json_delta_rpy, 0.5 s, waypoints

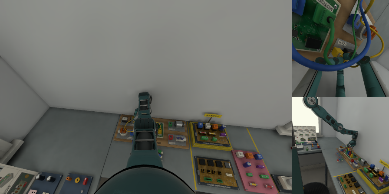R 602 63 63, 4 54 -84, 15 83 54, 5, tips 0 0 146, 14 8 151, -14 8 152. Base. Camera 109 -2 845, 67 -2 -74, -2 -100 0

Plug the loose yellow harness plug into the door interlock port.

{"arm": {"position": {"x": -0.6, "y": 0.9, "z": -10.9}, "grip": 0.11, "thumb": {"thumb_x": 0.0, "thumb_y": 10.8, "thumb_z": -7.8}, "index": {"index_x": -29.8, "index_y": -16.9, "index_z": -22.0}, "middle": {"middle_x": 31.0, "middle_y": -18.0, "middle_z": -24.0}}}
